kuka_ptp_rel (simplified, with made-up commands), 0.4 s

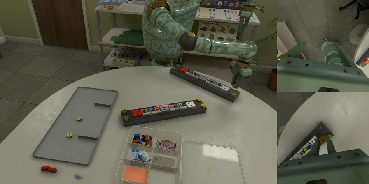R joints 89 25 -84 65 -133 105 -49, 615 -180 92, -1 0 -100, 83 -56 -1, 23. L joints 105 65 -83 119 138 -122 97, 435 293 234, 0 0 -100, 0 -100 0, 110. Torso joints 256. Base. Camera 848 -1253 763, -52 60 -61, 75 66 1

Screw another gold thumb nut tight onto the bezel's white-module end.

R: PTP_REL {A1 -1.31, A2 -5.28, A3 -0.37, A4 -6.96, A5 0.04, A6 -2.67, A7 -1.10}
R: GRIP(12.3)
L: PTP_REL {A1 -0.05, A2 0.08, A3 0.03, A4 -0.02, A5 -0.03, A6 0.03, A7 -0.11}
